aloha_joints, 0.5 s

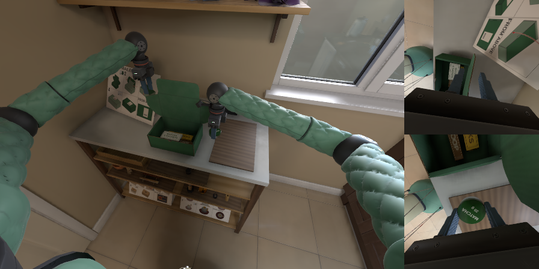R joints 66 24 -73 104 70 -101 -8, 716 36 128, -1 -1 -100, 99 -13 0, 57. L joints 69 51 -57 93 77 -105 -62, 840 392 258, 1 0 -100, 99 -13 1, 34. Torso joints 768. Base. Camera 147 16 670, 70 10 -70, 15 -99 0
[1.202, 0.896, -1.003, 1.626, 1.339, -1.840, -1.074, 0.31, 1.155, 0.420, -1.280, 1.809, 1.218, -1.764, -0.146, 0.52, 0.768, 0.000, 0.000, 0.000]

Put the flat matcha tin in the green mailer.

[1.203, 0.895, -1.003, 1.627, 1.339, -1.841, -1.072, 0.31, 1.185, 0.210, -1.311, 1.626, 1.186, -1.746, -0.115, 0.48, 0.767, 0.000, 0.000, 0.000]
